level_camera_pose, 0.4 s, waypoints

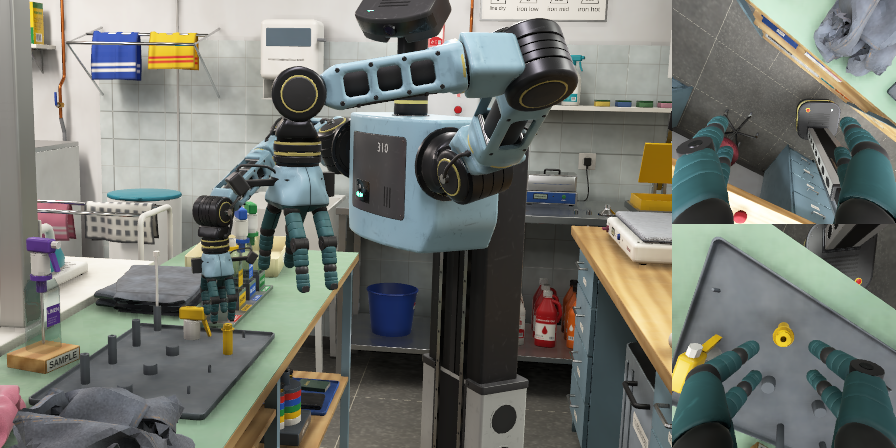R -244 498 1812, 5 100 2, 35 0 -94, 50, tips 19 -33 131, 19 33 131, -19 33 131, -19 -33 131. L -46 237 1069, 0 100 0, -43 0 90, 112, tips 19 66 131, 19 -66 131, -19 -66 131, -19 66 131. Base. Camera 599, 0 16 99, 100 -2 0
R439624703505600502535500406050t500500500i500500500m500500500r500500500 L489559517500600500457500590112t500500500i500500500m500500500r500500500 B500500500

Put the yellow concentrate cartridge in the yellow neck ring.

R439630703505600502535500406024t500514500i500486500m500486500r500513500
